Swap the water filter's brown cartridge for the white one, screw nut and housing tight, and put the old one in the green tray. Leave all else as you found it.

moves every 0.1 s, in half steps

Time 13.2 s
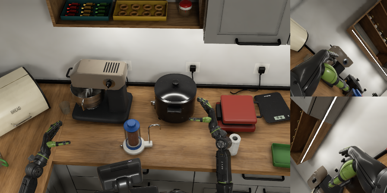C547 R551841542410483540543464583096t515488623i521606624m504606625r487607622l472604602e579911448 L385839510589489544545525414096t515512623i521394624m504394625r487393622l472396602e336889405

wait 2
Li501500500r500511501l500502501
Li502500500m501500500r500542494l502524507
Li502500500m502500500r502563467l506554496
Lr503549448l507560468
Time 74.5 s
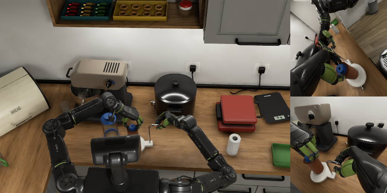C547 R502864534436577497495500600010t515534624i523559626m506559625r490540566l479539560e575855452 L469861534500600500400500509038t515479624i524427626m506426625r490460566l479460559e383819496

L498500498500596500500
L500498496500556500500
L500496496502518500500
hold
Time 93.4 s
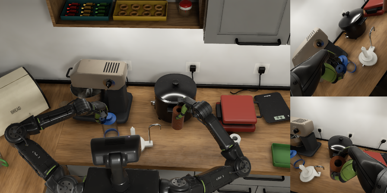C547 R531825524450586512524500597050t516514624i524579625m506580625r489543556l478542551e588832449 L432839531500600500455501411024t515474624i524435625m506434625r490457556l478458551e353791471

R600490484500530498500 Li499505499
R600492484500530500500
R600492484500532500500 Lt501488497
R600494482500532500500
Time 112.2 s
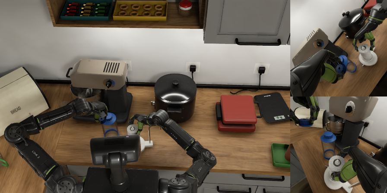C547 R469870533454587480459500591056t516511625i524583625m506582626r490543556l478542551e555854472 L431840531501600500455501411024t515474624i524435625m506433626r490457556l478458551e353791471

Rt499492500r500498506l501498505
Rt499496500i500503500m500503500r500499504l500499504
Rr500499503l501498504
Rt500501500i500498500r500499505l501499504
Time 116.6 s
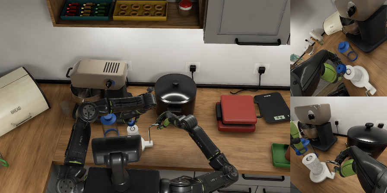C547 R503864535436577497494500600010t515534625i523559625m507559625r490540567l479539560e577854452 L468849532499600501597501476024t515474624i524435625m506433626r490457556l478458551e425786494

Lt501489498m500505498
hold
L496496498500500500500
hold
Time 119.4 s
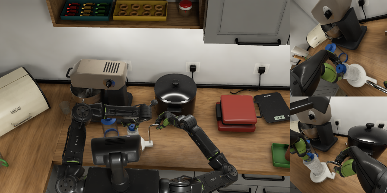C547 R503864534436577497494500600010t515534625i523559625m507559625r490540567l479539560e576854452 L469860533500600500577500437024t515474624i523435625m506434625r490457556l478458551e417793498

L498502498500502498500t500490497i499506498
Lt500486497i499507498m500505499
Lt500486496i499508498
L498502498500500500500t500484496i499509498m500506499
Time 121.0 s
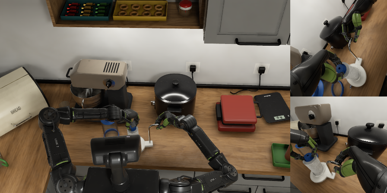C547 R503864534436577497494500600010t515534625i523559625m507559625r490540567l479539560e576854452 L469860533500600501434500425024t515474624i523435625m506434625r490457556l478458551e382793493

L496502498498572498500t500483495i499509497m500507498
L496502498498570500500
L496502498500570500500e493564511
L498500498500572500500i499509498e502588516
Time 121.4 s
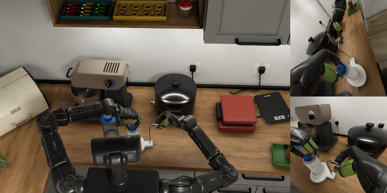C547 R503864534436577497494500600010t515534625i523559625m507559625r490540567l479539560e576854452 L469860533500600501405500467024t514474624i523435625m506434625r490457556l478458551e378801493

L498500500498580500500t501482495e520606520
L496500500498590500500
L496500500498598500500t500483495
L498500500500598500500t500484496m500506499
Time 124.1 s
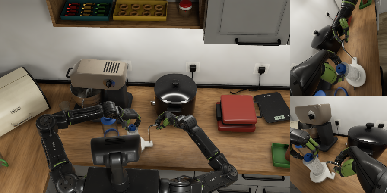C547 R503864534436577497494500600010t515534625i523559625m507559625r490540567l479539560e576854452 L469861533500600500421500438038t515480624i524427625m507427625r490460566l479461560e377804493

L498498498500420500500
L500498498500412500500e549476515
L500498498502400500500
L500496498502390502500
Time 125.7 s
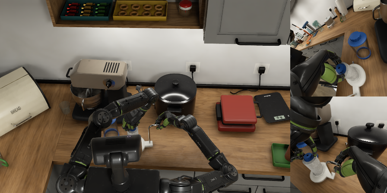C547 R503864534436577497494500600010t515534625i523559625m507559625r490540567l479539560e576854452 L469860533499600500589500546038t515480624i524427625m507427625r490460566l479461560e437800495

hold
L494498497500500498500
L496498498
hold
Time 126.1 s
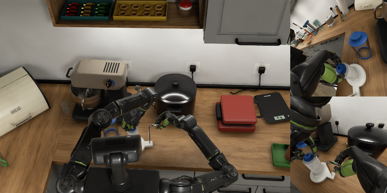C547 R503864534436577497494500600010t515534625i523559625m507559625r490540567l479539560e576854452 L469860533500600500589500546038t515480624i524427625m507427625r490460566l479461560e437800495

Lt500495500i500504500m500505500
hold
Lt500495500i500504500m500505500
Lt500495500i500504500m500499500
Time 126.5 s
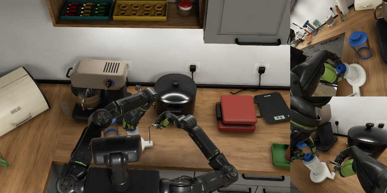C547 R503864534436577497494500600010t515534625i523559625m507559625r490540567l479539560e576854452 L469860533500600500589500546029t515475624i524431625m507431625r490460566l479461560e437800495

Lt499500500i499500500m499500500
Lt501489497i499504499m499506498r500500499l500500499
Lt502477492i498510497m499512496r500500497l501500497
Lt503474490i499512496m500513495
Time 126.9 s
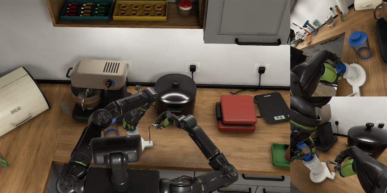C547 R503864535436577497494500600010t515534625i523559625m507559625r490540567l479539560e576854452 L469861533500600500589500546024t515472624i523433625m506433625r490460564l479461558e437800495

L496498496500522500500t502474491i499513496m500513495r500500497l501499497
L494500495500564500500r500500497l501499497e471496511
L494500495500598500500t502475491i498512497e440510520
L496498498500610500500i498511497m500512496r500500497l500500498e432510519
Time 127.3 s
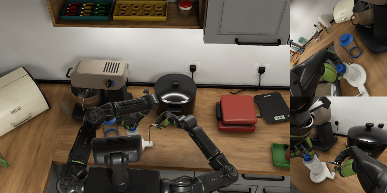C547 R503864534436577497494500600010t515534625i523559625m507559625r490540567l479539560e576854452 L469861533500600500600500496023t516472624i524434625m506433624r490460561l479460555e430799497

L496498500500612498500t501477492i498510498m500510497l500500498e437470506
L496498500500612500500t501478493i498509498r500499497l500500498
L496500498500612500500t501480494i499508498m500509497l500499498
L496500498498612500500t501482495m500508497
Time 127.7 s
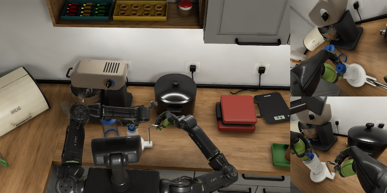C547 R503864534436577497494500600010t515534625i523559625m507559625r490540567l479539560e576854452 L469860533500600500564500424023t516472624i524434625m506433625r490459557l479460552e415793498

L498500500498612500500t500484495i499507498r500499499
L498500498500612500500t500485496i499506499m500507498l500499499
L498502496500610498500t500485496i499505499m500506498r499499499e401506486
L498502496498610498500r499499499
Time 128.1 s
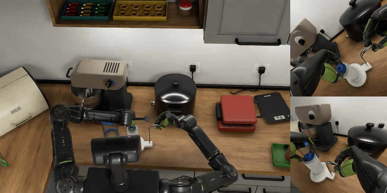C547 R502863534436577497494500600010t515534625i523559625m507559625r490540567l479539560e576854452 L469860533500600501488501401024t515472624i524434625m506433625r490458556l478458551e394792496

L498502498498606500500
L498502498498594498500e437522484
L498502498498584498500
L500502498498578500500
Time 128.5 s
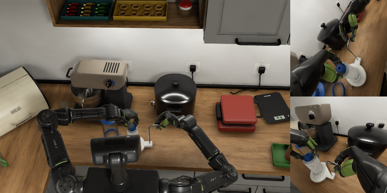C547 R502864534436577497494500600010t515534625i523559625m507559625r490540567l479539560e576854452 L468860533499600501427500431024t515472624i524434625m506433625r490458556l478458551e380796493

L500502498498572500500
L500502498498570498500
L502500498498572498500e501576512
L502500498498580500500e520604520
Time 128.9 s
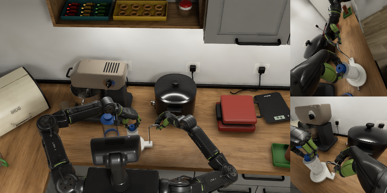C547 R502864534436577497494500600010t515534625i523559625m507559625r490540567l479539560e576854452 L468860533500600501402500478024t515473624i524434625m506433625r490458556l478458551e377806494

L502500498498586500500e544598522
L502500498498594500500
L502500496498602500500
L502500496496574500500
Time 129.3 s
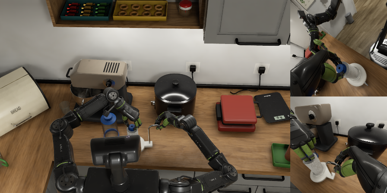C547 R502864534436577497494500600010t515534625i523559625m507559625r490540567l479539560e576854452 L468860534501600501411500545024t516473624i524434625m506433625r490458556l478458551e389820498

L502500496496532500500
hold
hold
Lt500487497i499505499m500505499
Lt500495499i500502500m500502500
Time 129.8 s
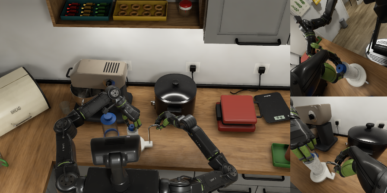C547 R502864534436577497494500600010t515534625i523559625m507559625r490540567l479539560e576854452 L468861534501600501414500551024t516473624i524434625m506433625r490458556l478458551e393820499

Lt500501500i500499500m500499500
Lt500502500i500497500m500497500
Lt500504500i500495500m500495500
Lt500505500i500495500m500493500r500500503l500501503
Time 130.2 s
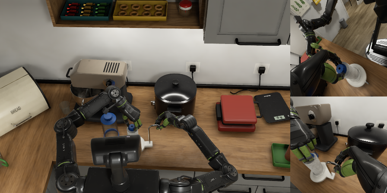C547 R503864534436577497494500600010t515534625i523559625m507559625r490540567l479539560e576854452 L469861533501600500414500551030t516477625i524431625m506431625r490458556l478458551e394820499

Li500496500m500494500r500501504
Lt499502500m500498500r501503504l501502506
L498498498500498500500r500501505
L498498498502464500500r500500504l500500503
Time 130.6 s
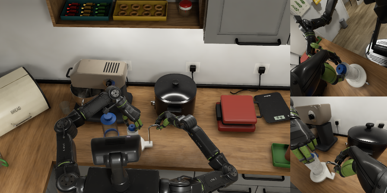C547 R503864534436577497494500600010t515534625i523559625m507559625r490540567l479539560e577854452 L469861533500600500413500550038t515480625i524427625m506426625r490460562l479461557e394820499

L498498498502420502500r500499503l500500502
L496498496500402500500r500500502l500500502
L496496496500404498500r500500502
L498496498500410498500e455466484
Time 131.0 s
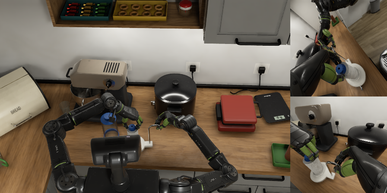C547 R502864534436577497494500600010t515534625i523559625m507559625r490540567l479539560e577854452 L468861533499600500401499489038t515480625i524427625m506426625r490459565l478461559e380819495

L500498498500414498500
L500498496500416500500e488476495
L500498496500416500500
L500498498502412500500
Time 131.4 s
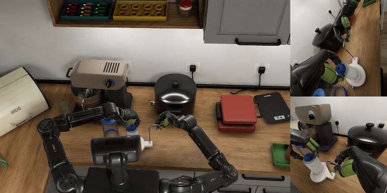C547 R503864534436577497494500600010t515534625i523559625m507559625r490540567l479539560e576854452 L469861533500600500426500433038t515480625i524427625m506426625r490459566l478461559e377812494

L498498500502408500500
L500496500500400500500
L500498500500392500500
L500498500502388500500e596494525
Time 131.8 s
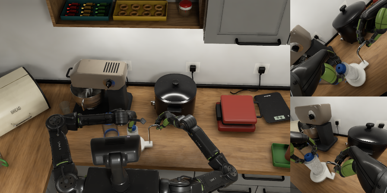C547 R502864534436577497494500600010t515534625i523559625m507559625r490540567l479539560e576854452 L469861533501600500489500401038t515480625i524427625m506426625r490459566l478461559e388811498

L500498498502388502500
L498498496500388502500e607474512
L498500496498388502500e606444500
L496496498498388502500e607432490
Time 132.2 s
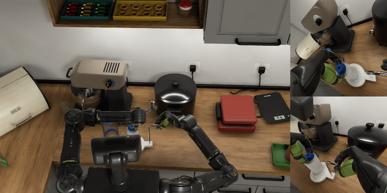C547 R503864535436577497494500600010t515534625i523559625m507559625r490540567l479539560e576854452 L469861533501600500565500424038t515480625i524427625m506426625r490459566l478461559e410805501

L496494498500388502500e600456486
L498492500502388500500
L498498498500388500500e575520489
L496502496498388500500e578506483
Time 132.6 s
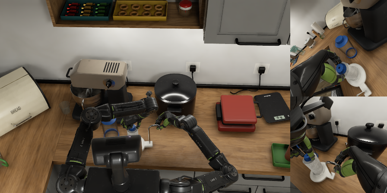C547 R503864534436577497494500600010t515534625i523559625m507559625r490540567l479539560e576854452 L469861533500600500600500498038t515480625i524427625m506426625r490459566l478461559e428801498

L496498498500400500500e570492479
L498494498502440500500
hold
hold
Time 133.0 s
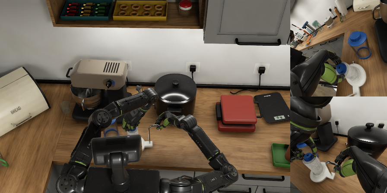C547 R503864534436577497494500600010t515534625i523559625m507559625r490540567l479539560e576854452 L469861533500600500590500544038t515480625i524427625m506426625r490459566l478461559e437800495

hold
Lt500494500i500504500m500505500
hold
Lt500494500i500505500m500505500
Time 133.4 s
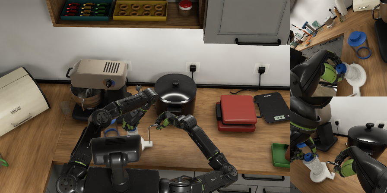C547 R503864534436577497494500600010t515534625i523559625m507559625r490540567l479539560e576854452 L469861533500600500590500544031t515476625i524430625m506430625r490459566l478461559e437800495

Lt500495500i500504500m500500501
Lt500499500i500499500m500501500
Lt501486496i499505498m499507497r500500499l501500499
L496498498500510500500t502475491i498511497m499512495r500500497l501500497
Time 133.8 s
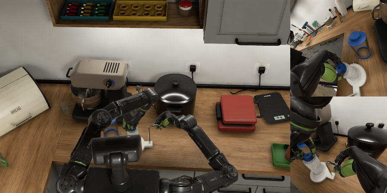C547 R503864534436577497494500600010t515534625i523559625m507559625r490540567l479539560e576854452 L469861533500600500590500543026t515473624i523433625m506430625r490459565l479461559e437800495

L496500498500550500500t502480494i499509498m500511496e477496506
L496500496500590500500i499509498m500512496r500500497l501500497e450504517
L496498496500608498500t501479494i499510498m500513496r500500497e428506519
L496498500500612498500t501477492i499511497m500514495l500500498e433478510
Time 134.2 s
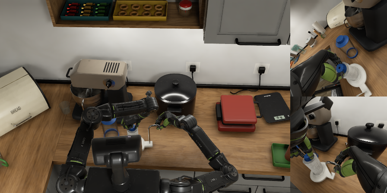C547 R503864534436577497494500600010t515534625i523559625m507559625r490540567l479539560e576854452 L469861533500600500598500480026t516473624i524433625m506430626r490460561l479460555e427800498

L498498500500614498500t501475491i499512497r500500497l500500498
L498500498498612500500i499511497l500500498e426464499
L498500498498612500500t502477492i498510497r500499497l500499498
L498500498498612500500t502478493i498509498m499513495l500499498
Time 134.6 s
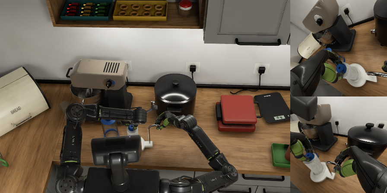C547 R503863534436577497494500600010t515534625i523559625m507559625r490540567l479539560e576853452 L469861533499600501550501413026t515473624i524433625m506430626r490459558l479460553e411793498

L498500498498612498500t502479493m499512495
L498500496498610498500t502480494i499508498r499499499l500499499
L498502496498610498500t502481494m500511496l500499499e401516482
L498502496498610500500r500499499
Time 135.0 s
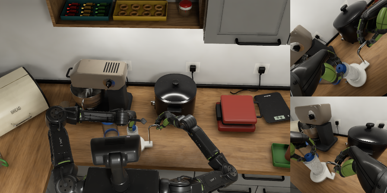C547 R502864535436577497494500600010t515534625i523559625m507559625r490540567l479539560e576854452 L468861533500600501470501404026t515473624i524433625m506430626r490458557l478459551e390794496

L498502496498598500500t502482495r500499499
L500502496496586500500
L500502496496580500500e471522493
L500502496498576500500
